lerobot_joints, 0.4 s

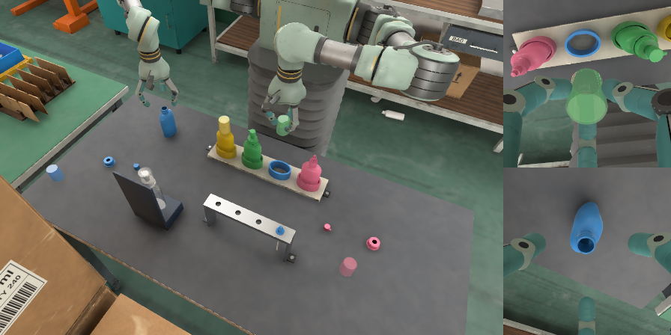R joints 111 71 -112 123 -117 101 -70, 385 -358 162, 0 0 -100, 0 -100 0, 82, tips 0 -49 146, 42 25 146, -43 24 146. L joints 107 26 -92 121 -107 106 -9, 382 72 239, 0 0 -100, 36 -93 0, 32, tips 0 23 146, 21 -12 146, -22 -12 146. Torso joints 409. Base. Camera 1012 274 861, -56 -26 -79, -44 90 1
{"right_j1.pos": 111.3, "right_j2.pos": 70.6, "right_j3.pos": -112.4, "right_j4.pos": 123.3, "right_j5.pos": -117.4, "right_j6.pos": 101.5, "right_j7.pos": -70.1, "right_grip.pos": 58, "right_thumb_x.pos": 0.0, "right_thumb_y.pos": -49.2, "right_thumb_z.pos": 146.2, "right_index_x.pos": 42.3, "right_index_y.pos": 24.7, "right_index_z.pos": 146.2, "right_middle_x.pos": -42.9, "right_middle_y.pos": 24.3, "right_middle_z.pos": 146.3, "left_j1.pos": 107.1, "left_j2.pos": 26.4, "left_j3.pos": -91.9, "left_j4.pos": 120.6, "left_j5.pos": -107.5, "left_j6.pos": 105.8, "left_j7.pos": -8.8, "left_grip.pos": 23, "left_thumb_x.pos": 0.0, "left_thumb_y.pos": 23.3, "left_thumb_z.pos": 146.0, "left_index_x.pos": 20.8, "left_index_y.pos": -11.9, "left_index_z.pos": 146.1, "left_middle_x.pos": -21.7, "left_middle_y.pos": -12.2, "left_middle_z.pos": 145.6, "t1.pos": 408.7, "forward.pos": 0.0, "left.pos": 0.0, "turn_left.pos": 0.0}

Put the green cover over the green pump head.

{"right_j1.pos": 111.3, "right_j2.pos": 70.5, "right_j3.pos": -112.4, "right_j4.pos": 123.4, "right_j5.pos": -117.4, "right_j6.pos": 101.5, "right_j7.pos": -69.9, "right_grip.pos": 58, "right_thumb_x.pos": 0.0, "right_thumb_y.pos": -49.3, "right_thumb_z.pos": 146.2, "right_index_x.pos": 42.8, "right_index_y.pos": 24.8, "right_index_z.pos": 146.0, "right_middle_x.pos": -43.3, "right_middle_y.pos": 24.5, "right_middle_z.pos": 146.3, "left_j1.pos": 106.1, "left_j2.pos": 13.1, "left_j3.pos": -91.0, "left_j4.pos": 110.6, "left_j5.pos": -107.8, "left_j6.pos": 105.0, "left_j7.pos": -5.1, "left_grip.pos": 12, "left_thumb_x.pos": 0.0, "left_thumb_y.pos": 14.4, "left_thumb_z.pos": 143.0, "left_index_x.pos": 10.0, "left_index_y.pos": -5.0, "left_index_z.pos": 141.2, "left_middle_x.pos": -11.2, "left_middle_y.pos": -6.3, "left_middle_z.pos": 141.6, "t1.pos": 408.7, "forward.pos": 0.0, "left.pos": 0.1, "turn_left.pos": 0.0}
